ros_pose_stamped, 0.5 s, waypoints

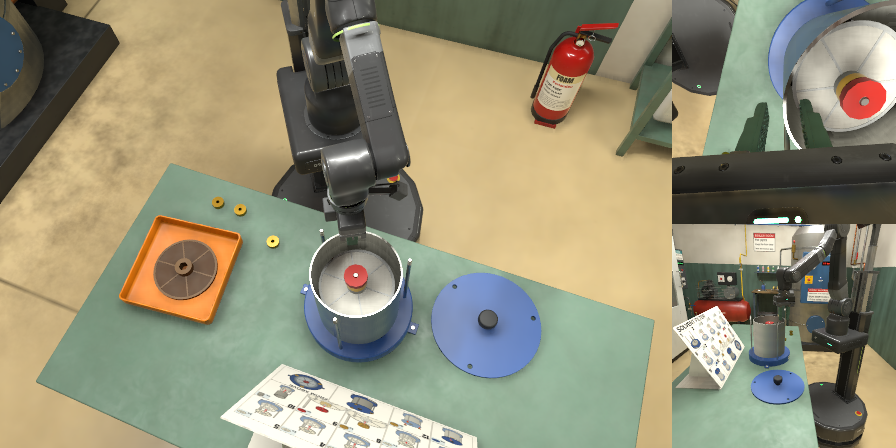R 455 -46 223, 0 0 -100, 100 -9 0, 32. Base. Camera 917 -111 1170, -45 4 -89, 20 98 -6
pose: {position: {x: 0.4548, y: -0.0460, z: 0.2232}, orientation: {x: 0.738, y: 0.675, z: -0.002, w: 0.001}}
gripper: {position: 0.0316}
base: {forward: 0.0000, left: 0.0000, turn_left: 0.000}

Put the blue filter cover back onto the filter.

pose: {position: {x: 0.5113, y: 0.0320, z: 0.2838}, orientation: {x: 0.432, y: 0.902, z: 0.000, w: -0.002}}
gripper: {position: 0.0386}
base: {forward: 0.0001, left: -0.0001, turn_left: 0.000}
